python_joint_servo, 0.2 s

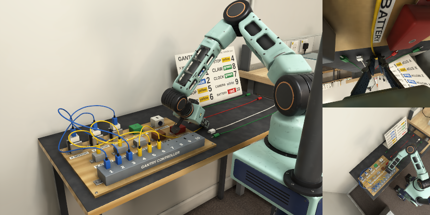R joints 23 60 52 126 -98 93 -14, 449 -67 22, 26 -75 -61, 95 32 0, 13. Torso joints 308. Base. Camera -309 676 514, 76 -53 -37, -58 -82 -1
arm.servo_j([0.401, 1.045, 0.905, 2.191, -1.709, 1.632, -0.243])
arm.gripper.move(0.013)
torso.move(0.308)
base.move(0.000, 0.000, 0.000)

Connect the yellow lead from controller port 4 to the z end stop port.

arm.servo_j([0.484, 0.980, 1.011, 2.206, -1.644, 1.596, -0.309])
arm.gripper.move(0.000)
